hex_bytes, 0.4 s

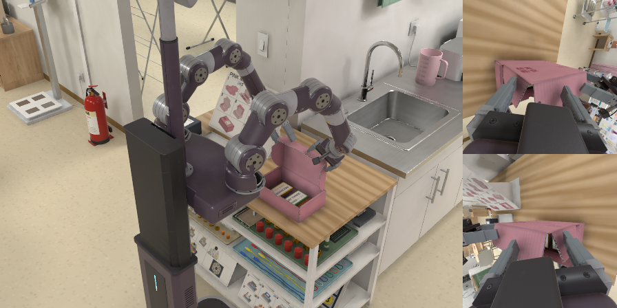R 330 1162 1657, -25 74 62, 67 60 -44, 92. L 210 1164 1795, 50 78 -38, 48 -61 -63, 93. Base. Camera 1393, -1 57 82, 100 1 0

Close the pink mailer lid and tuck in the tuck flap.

8187DC87B80080080005F81E83585F800800800049800800800
